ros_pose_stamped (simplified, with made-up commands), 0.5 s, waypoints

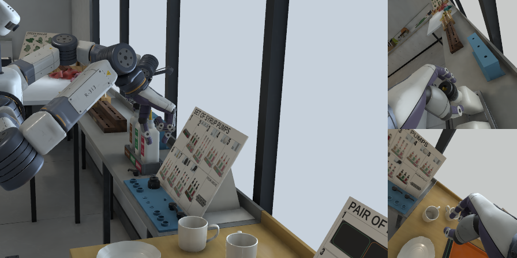R 419 -424 313, 0 1 -100, 100 0 0, 11, tips 15 28 124, 15 65 125, 7 43 74, -10 40 66, -22 39 59. L 608 382 202, 4 6 -100, 13 -99 -5, 54, tips 15 -12 124, 24 -81 126, 6 -81 126, -10 -40 66, -22 -39 60. Base. Camera 37 -1600 659, 36 90 -25, 93 -37 4
right_pose: {position: {x: 0.4194, y: -0.4241, z: 0.3127}, orientation: {x: -0.708, y: -0.707, z: -0.003, w: 0.001}}
right_gripper: {position: 0.0114}
right_thumb: {thumb_x: 0.0153, thumb_y: 0.0280, thumb_z: 0.1243}
right_index: {index_x: 0.0153, index_y: 0.0654, index_z: 0.1251}
right_middle: {middle_x: 0.0066, middle_y: 0.0435, middle_z: 0.0744}
right_ring: {ring_x: -0.0101, ring_y: 0.0402, ring_z: 0.0660}
right_little: {little_x: -0.0216, little_y: 0.0394, little_z: 0.0595}
left_pose: {position: {x: 0.6082, y: 0.3822, z: 0.2021}, orientation: {x: -0.997, y: -0.064, z: -0.020, w: 0.028}}
left_gripper: {position: 0.0536}
left_thumb: {thumb_x: 0.0150, thumb_y: -0.0123, thumb_z: 0.1244}
left_index: {index_x: 0.0242, index_y: -0.0810, index_z: 0.1260}
left_middle: {middle_x: 0.0063, middle_y: -0.0808, middle_z: 0.1257}
left_ring: {ring_x: -0.0097, ring_y: -0.0400, ring_z: 0.0662}
left_little: {little_x: -0.0217, little_y: -0.0387, little_z: 0.0598}
base: {forward: 0.0000, left: 0.0000, turn_left: 0.000}

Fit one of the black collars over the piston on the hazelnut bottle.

right_pose: {position: {x: 0.4194, y: -0.4243, z: 0.3124}, orientation: {x: -0.708, y: -0.707, z: -0.003, w: 0.001}}
right_gripper: {position: 0.0116}
right_thumb: {thumb_x: 0.0153, thumb_y: 0.0275, thumb_z: 0.1243}
right_index: {index_x: 0.0152, index_y: 0.0651, index_z: 0.1251}
right_middle: {middle_x: 0.0065, middle_y: 0.0436, middle_z: 0.0742}
right_little: {little_x: -0.0214, little_y: 0.0394, little_z: 0.0596}
left_pose: {position: {x: 0.6053, y: 0.3832, z: 0.2244}, orientation: {x: -0.990, y: -0.060, z: 0.122, w: 0.043}}
left_gripper: {position: 0.0537}
left_thumb: {thumb_x: 0.0151, thumb_y: -0.0127, thumb_z: 0.1244}
left_index: {index_x: 0.0242, index_y: -0.0807, index_z: 0.1260}
left_middle: {middle_x: 0.0062, middle_y: -0.0809, middle_z: 0.1257}
left_ring: {ring_x: -0.0097, ring_y: -0.0400, ring_z: 0.0661}
left_little: {little_x: -0.0215, little_y: -0.0387, little_z: 0.0599}
base: {forward: 0.0000, left: -0.0001, turn_left: 0.000}
